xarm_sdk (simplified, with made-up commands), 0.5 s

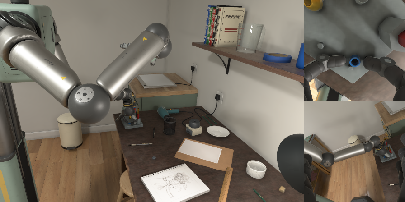R 496 -57 1354, -12 96 -25, 92 1 -38, 126, tips 0 -75 145, 23 74 147, 0 74 147, -23 74 147. L 515 365 781, 9 4 -99, 68 -73 3, 23, tips 0 21 129, 23 -102 129, 0 -19 130, -23 -102 130. Base. Camera 313 -984 1520, 24 89 -38, 97 -25 3
right.set_servo_cartesian([496.2, -56.7, 1353.6, -123.3, -62.7, 37.1])
right.set_gripper_position(850)
right.move_thumb(0.0, -75.3, 145.1)
right.move_index(23.0, 73.6, 146.7)
right.move_middle(0.0, 73.6, 146.7)
right.move_ring(-23.0, 73.6, 146.7)
left.set_servo_cartesian([515.0, 365.2, 781.0, 178.3, -5.5, 43.0])
left.set_gripper_position(154)
left.move_thumb(0.0, 21.3, 129.0)
left.move_index(23.0, -102.5, 129.1)
left.move_middle(0.0, -19.2, 130.5)
left.move_ring(-23.0, -102.2, 129.6)
base.move(0.0, 0.0, 0.0)

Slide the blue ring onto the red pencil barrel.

right.set_servo_cartesian([496.6, -56.5, 1353.7, -123.4, -62.7, 37.2])
left.set_servo_cartesian([514.8, 365.1, 781.1, 178.3, -5.5, 43.1])
left.set_gripper_position(82)
left.move_thumb(0.0, 16.2, 129.0)
left.move_index(23.0, -102.5, 129.5)
left.move_middle(0.0, -14.1, 130.6)
left.move_ring(-23.0, -102.5, 129.5)
